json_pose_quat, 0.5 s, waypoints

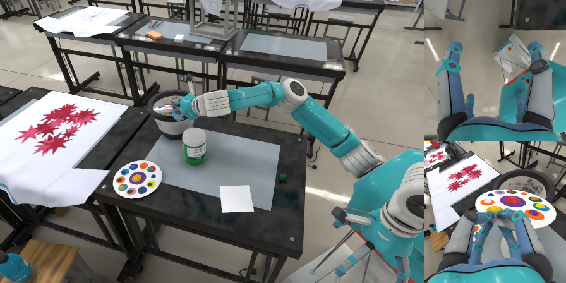R 565 -676 1048, 27 -81 -52, -65 25 -72, 14, tips 0 -11 122, 12 0 122, 0 16 122, -15 0 123. L 417 -34 1050, 0 0 -100, 0 -100 0, 126, tips 0 73 123, 73 0 123, 0 -73 123, -73 0 123. Camera 803 6 1563, -35 -64 -68, -88 47 1
{"right": {"position": [0.565, -0.676, 1.048], "rotation": [0.061, 0.373, -0.787, 0.488], "gripper": 0.014, "thumb": [0.000, -0.011, 0.122], "index": [0.012, 0.000, 0.122], "middle": [0.000, 0.016, 0.122], "ring": [-0.015, 0.000, 0.123]}, "left": {"position": [0.417, -0.034, 1.050], "rotation": [0.000, -1.000, 0.000, 0.001], "gripper": 0.126, "thumb": [0.000, 0.073, 0.123], "index": [0.073, 0.000, 0.123], "middle": [0.000, -0.073, 0.123], "ring": [-0.073, 0.000, 0.123]}}

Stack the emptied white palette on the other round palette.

{"right": {"position": [0.616, -0.644, 1.028], "rotation": [0.054, 0.433, -0.695, 0.572], "gripper": 0.000, "thumb": [0.001, 0.006, 0.111], "index": [-0.010, 0.002, 0.108], "middle": [0.004, -0.011, 0.104], "ring": [0.015, 0.002, 0.101]}}
